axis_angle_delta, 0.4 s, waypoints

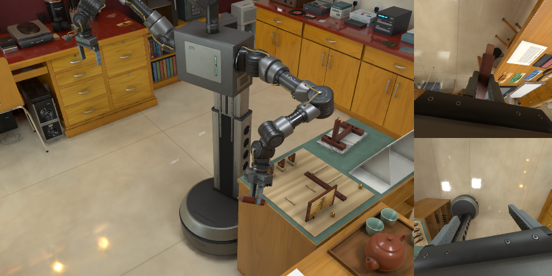R 420 -473 543, 0 0 -100, 0 -100 0, 110. L 493 526 219, 43 14 -89, 22 94 25, 21. Base. Camera 1454 1056 1332, -63 -50 -59, -60 80 -3

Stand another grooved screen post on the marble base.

right position: 0.2 0.2 0.0; rotation: -0.96 0.22 -0.18 0.1
left position: 0.0 0.1 0.0; rotation: -0.86 -0.10 -0.51 0.1; gripper: 0.0
base: 0.0 0.0 6.1
